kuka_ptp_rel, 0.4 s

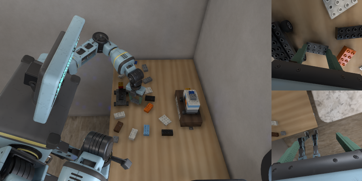R joints 150 52 -92 125 -62 97 -106, 377 -211 294, 0 0 -100, 0 -100 0, 110. L joints 117 68 -103 113 -97 76 -67, 451 359 30, 0 0 -100, 92 -39 0, 57. Torso joints 364. Base. Camera 502 -498 1066, -4 67 -74, 100 6 0

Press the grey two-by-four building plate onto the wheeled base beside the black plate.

L: PTP_REL {A1 3.71, A2 10.51, A3 3.62, A4 7.50, A5 3.27, A6 6.70, A7 8.19}
L: GRIP(46.7)
